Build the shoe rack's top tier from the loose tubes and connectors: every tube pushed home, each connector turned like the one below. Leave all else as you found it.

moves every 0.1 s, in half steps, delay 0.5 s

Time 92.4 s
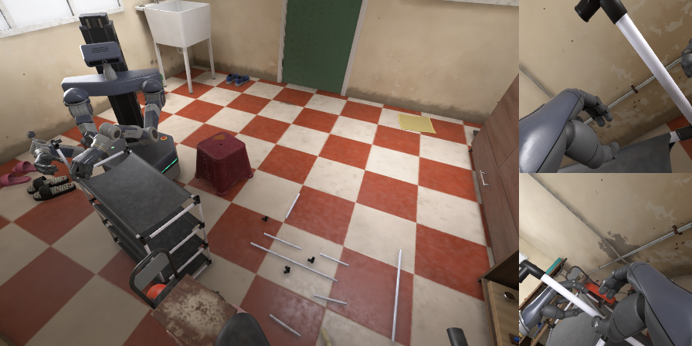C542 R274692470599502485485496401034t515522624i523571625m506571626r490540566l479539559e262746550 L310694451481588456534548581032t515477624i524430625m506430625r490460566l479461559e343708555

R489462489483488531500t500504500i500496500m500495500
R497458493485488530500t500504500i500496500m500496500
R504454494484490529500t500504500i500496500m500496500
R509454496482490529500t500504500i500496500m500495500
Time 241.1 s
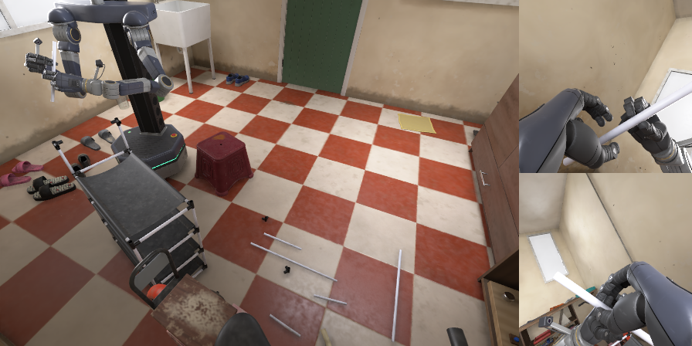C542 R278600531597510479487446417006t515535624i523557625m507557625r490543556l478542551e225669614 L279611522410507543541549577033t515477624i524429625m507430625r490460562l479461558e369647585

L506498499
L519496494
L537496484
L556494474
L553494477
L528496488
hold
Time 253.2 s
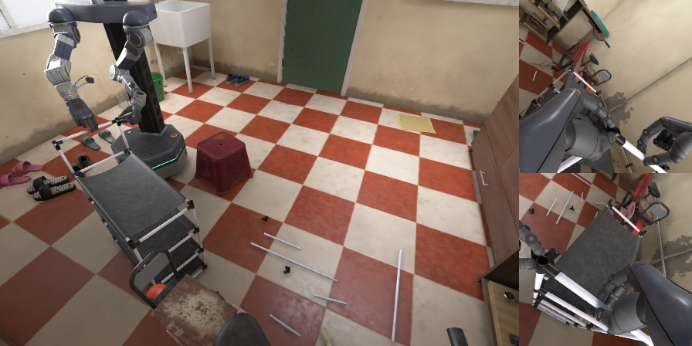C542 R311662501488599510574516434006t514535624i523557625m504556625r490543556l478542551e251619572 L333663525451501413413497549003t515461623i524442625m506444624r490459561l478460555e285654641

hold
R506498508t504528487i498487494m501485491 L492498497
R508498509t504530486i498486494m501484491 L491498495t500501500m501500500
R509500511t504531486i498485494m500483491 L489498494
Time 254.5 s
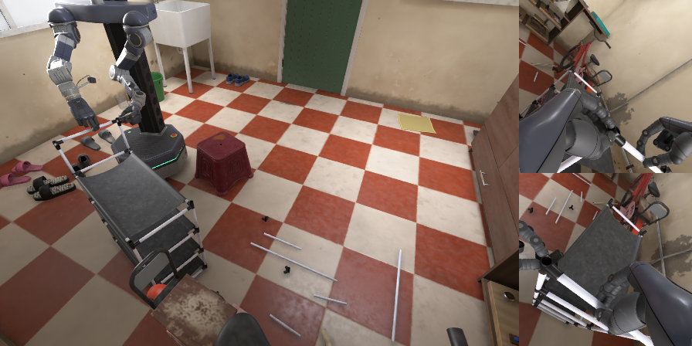C542 R311662502488599510573516433006t514535624i524556624m509555625r490543556l478542551e251620573 L333663524452501412412497548002t516460623i523443624m506443624r490458560l479459554e285654641

R511496515503502497500
R509494516503508497500
R508494514503510497500
R508496514503510497500t508532485m500485492
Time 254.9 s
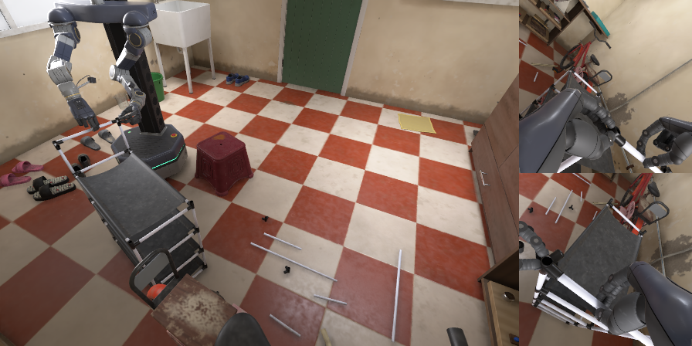C542 R311662502488599510573516433006t514535624i523556624m508555625r490543556l478542551e251621573 L333663524452501412412497548002t516460623i523443625m506443624r490458559l478459554e285654641

hold
hold
hold
Rt507534483i498486494m496484491
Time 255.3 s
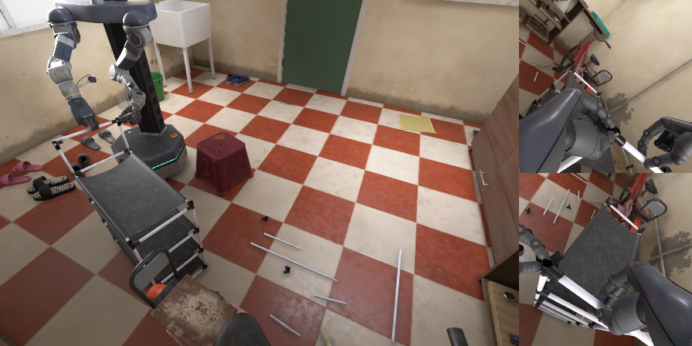C542 R311661503489599511570516430006t512535624i522556624m505555625r490543556l478542551e250621573 L333663524452501412412497548002t516459623i523442625m506443624r490458559l478459554e285654641

R512496512t508536482 L486498493
R513496514i498485493m497483490 L483498492
R514498513 L482498493r500500499
R517498514m501483491 L481498491
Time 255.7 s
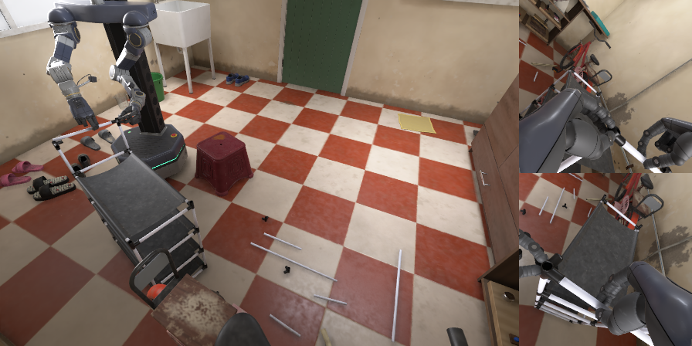C542 R311661503490599512567516428006t514535624i522556624m509555624r490543556l478542551e249622573 L332663524452501412412497548002t516459623i523442625m506443624r490458559l478459554e285654641

R518498516 L481498491
R518498516 L478498490
R518498516 L476498491
R520498517 L476498491
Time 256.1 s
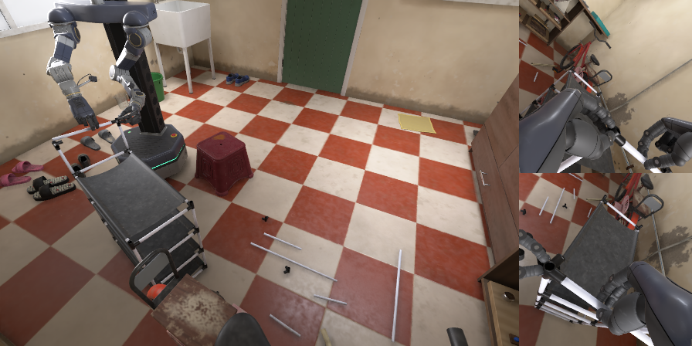C542 R311661503490599512567516428005t512535624i522556624m504555625r490543556l478542551e249623573 L332663524452501412412497548002t516459623i523442625m506443624r490458559l478459554e285654641

Rt507536482
hold
hold
hold
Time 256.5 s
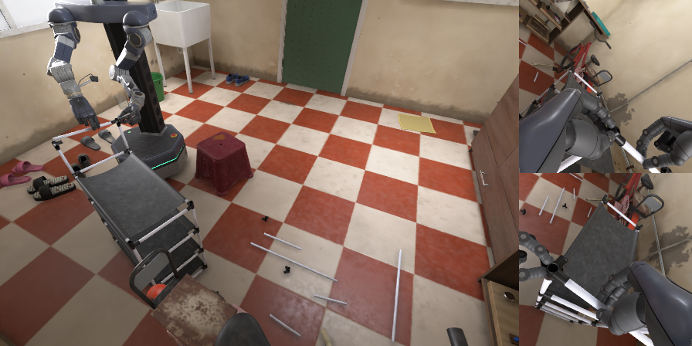C542 R312661504490599512567516428005t512535624i522556624m504555625r490543556l478542551e249623573 L332663523453501412412497547002t516459623i523442625m506443624r490459559l478459554e285654641

hold
hold
Rt504519493i499492497m501491496 Lt499500500i500501500m500502500r500500501
Rt501500500i500499500m500499500 Lt499507501i500495500m500496500r500500502l500500502
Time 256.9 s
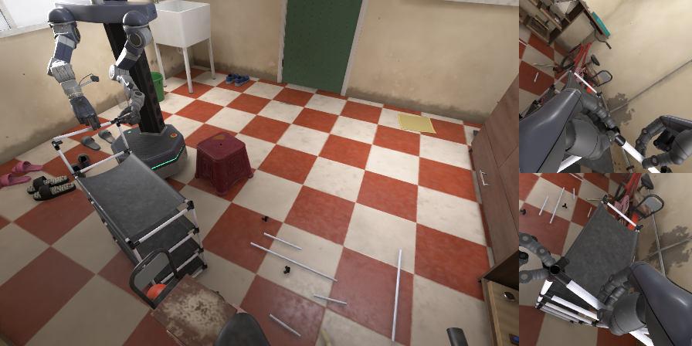C542 R312661504490599512567516427005t511535624i522556624m504555625r490543556l478542551e250623573 L332663523453501412412497547002t516459623i523442625m506443624r490459559l478459554e285654641

Rt500499500i500502500m500501500 Lt499515502i500490501m500490501r500503504
Rt500490502i500507501m499508501r500500501l500500501 Lt500517502i500488501m500487501r500501506l501501506
Rt502483502i501514502m500514501r500500503l500499504 Lt500512501m500488502
Rt503487501i501516501m501515500r500499504l500499503 Lm500491501l501501503
Rt503492500i501510500r500498507l501498505 Lm500494501r500500501
Ri501504500l500500503 Lm500496500
Rm501501500r500500503l501499505 Lm500498500
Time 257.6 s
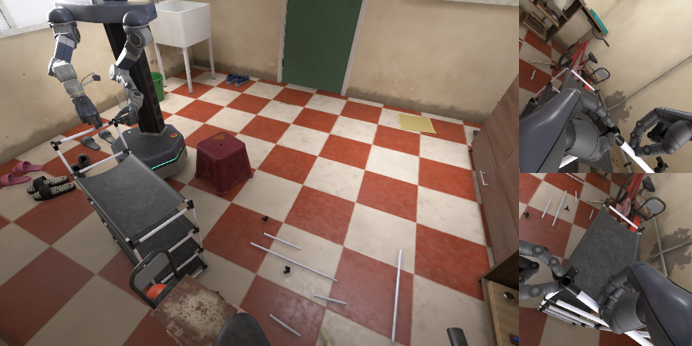C542 R315661506491599513568516428000t512541622i522553623m505552624r490543556l478542551e250623573 L329663522451501413413497549006t515462623i523440625m506442624r490459560l478460554e285654640

Rr500500502l501499503 L498498501m500500499
Rr500500502l501499503 Lm500501500
Lm500502500
Lm500502500
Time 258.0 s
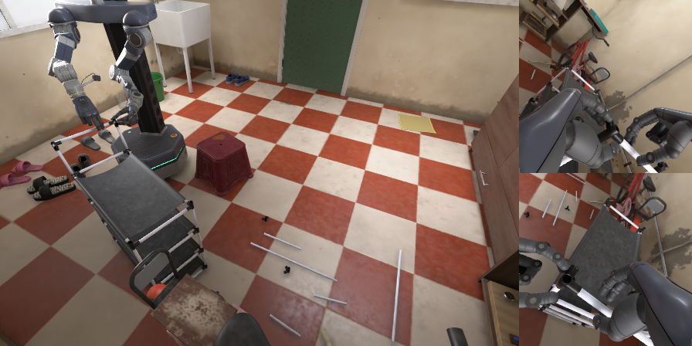C542 R315661506491599513568516428029t513524624i523569625m505567625r490542559l478541554e250623573 L329663522451501413413497549032t515476624i523430626m506428626r490460565l479461559e285654640

Rr500499501 Lm500503500
hold
Lm500502500
hold
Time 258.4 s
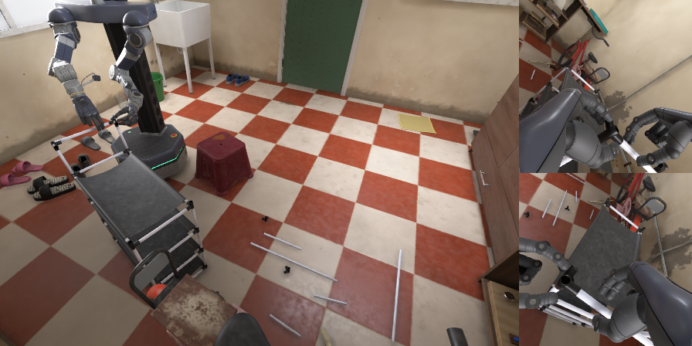C542 R315661506491599513568516428032t514523624i524570625m506570625r490541565l479539559e250623573 L329663522451501413413497549034t515477624i523430626m506426625r490460566l479461559e285654640

hold
R499496503 L502498504
R500484500 L506498515
R501468497 L514498527m501501500
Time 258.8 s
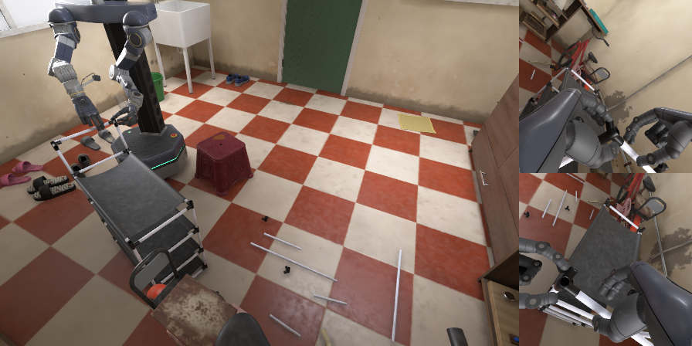C542 R315661506491599513568516428032t514523624i524570625m506570625r490540566l479539560e250623573 L329663522451501413413497549032t515477624i523430626m506429625r490460566l479461559e285654640

R505446496 L527498547
R507434495 L534498559
R506452498 L522498541m500499500
R503482501 L506500515m499499500
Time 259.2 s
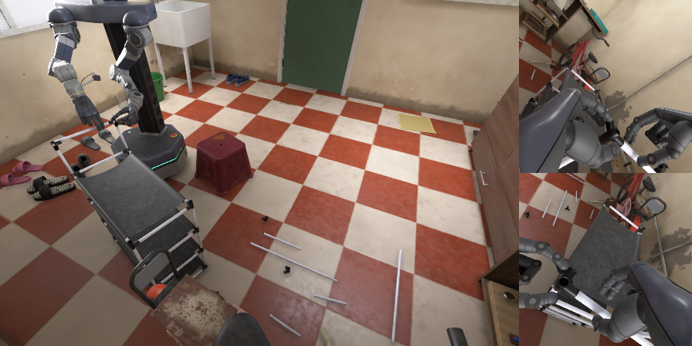C542 R315661506491599513568516428032t514523624i524570625m506570625r490540566l479539560e250623573 L329663522451501413413497549032t515477624i523430626m506430625r490460566l479461559e285654640

L501500502e497498493
R498500501
hold
hold
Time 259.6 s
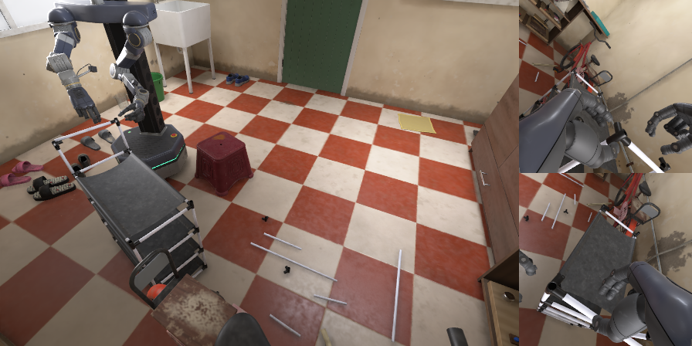C542 R316649505491599513568516428032t514523624i524570625m506570625r490540566l479539560e253616572 L335663532451501413413497549032t515477624i523430626m507431625r490460566l479461559e285653645

hold
B501499503
B505497512
B510494525
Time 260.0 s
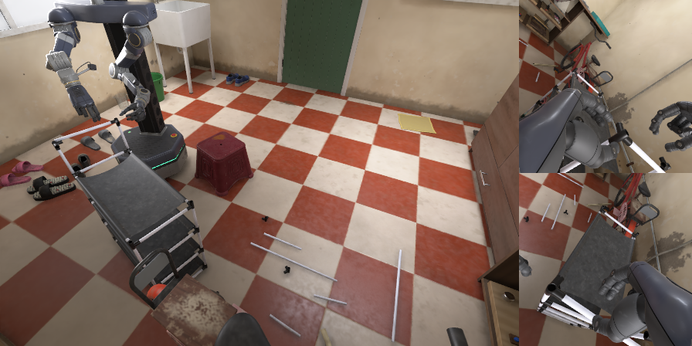C542 R316649504491599513568516428032t514523624i524570625m506570625r490540566l479539560e253615572 L335663533451501413413497549032t515477624i523430626m506430625r490460566l479461559e284652645

B515490538
B520487549
B525485558
B528484566
B529483571
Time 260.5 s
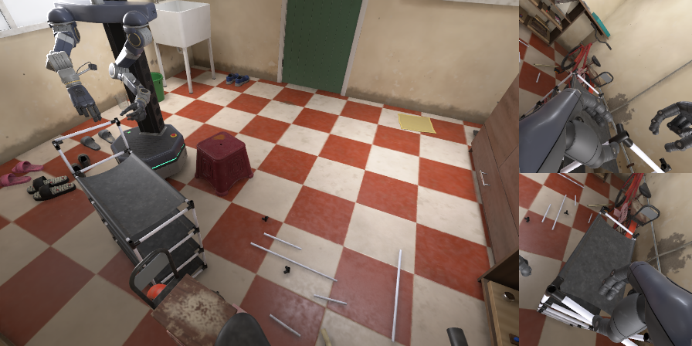C542 R318648504490599513569516429032t514523624i524570625m506570625r490540566l479539560e254615571 L336663533452501412412497548032t515477624i523430626m506430625r490460566l479461559e283652644

B530482574
B531482575
B530482573
B528483568
